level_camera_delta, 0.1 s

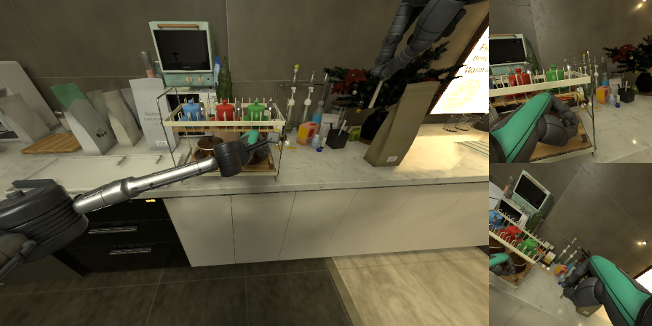R 229 30 303, 0 93 38, -1 -38 93, 0, tips 16 41 124, 24 50 126, 7 52 125, -10 43 56, -22 42 51. L 70 285 464, 55 72 42, 13 43 -89, 0, tips 15 -39 124, 24 -51 126, 7 -52 125, -10 -43 56, -22 -42 51. Base. Head 0 30. Camera 473, 0 58 81, 100 0 0

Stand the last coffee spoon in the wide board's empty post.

R500500500500500500501t503517493i498492497m499492496r500500500l501500500 L509501519500499500500t501485494i497508497m499506497r500501500l500500500 B500500500 E500500
